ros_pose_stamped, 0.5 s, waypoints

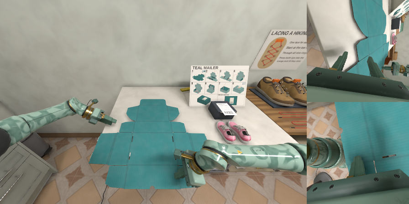R 324 -103 861, 1 43 -90, 100 0 1, 0. L 588 244 902, 9 -75 -66, -36 -64 67, 60. Base. Head 0 38. Camera 150 0 1394, 79 0 -62, 0 -100 0
right_pose: {position: {x: 0.3238, y: -0.1032, z: 0.8606}, orientation: {x: -0.688, y: -0.692, z: -0.159, w: 0.149}}
right_gripper: {position: 0.0000}
left_pose: {position: {x: 0.5875, y: 0.2436, z: 0.9018}, orientation: {x: 0.899, y: -0.150, z: 0.117, w: 0.395}}
left_gripper: {position: 0.0601}
base: {forward: 0.0000, left: 0.0000, turn_left: 0.000}
head: {pan: -0.002, tilt: 0.662}

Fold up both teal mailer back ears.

right_pose: {position: {x: 0.3250, y: -0.1033, z: 0.8402}, orientation: {x: -0.688, y: -0.692, z: -0.159, w: 0.150}}
left_pose: {position: {x: 0.5850, y: 0.2044, z: 0.9015}, orientation: {x: 0.867, y: -0.047, z: 0.076, w: 0.490}}
head: {pan: 0.000, tilt: 0.664}
